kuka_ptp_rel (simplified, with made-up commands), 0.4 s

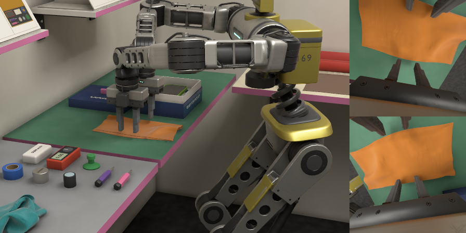R joints 94 21 -101 105 90 -76 21, 395 -18 35, 3 6 -100, 89 -46 0, 35. L joints 97 27 -106 96 -84 77 130, 449 89 34, 0 0 -100, -89 45 0, 35. Torso joints 323. Base. Camera 535 1659 639, -13 -93 -34, -99 14 0

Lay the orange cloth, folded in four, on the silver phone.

R: PTP_REL {A1 -2.25, A2 -0.47, A3 -1.40, A4 -0.87, A5 -2.39, A6 1.64, A7 0.07}
L: PTP_REL {A1 -2.25, A2 -0.74, A3 -1.12, A4 -0.83, A5 -1.93, A6 -1.95, A7 0.30}
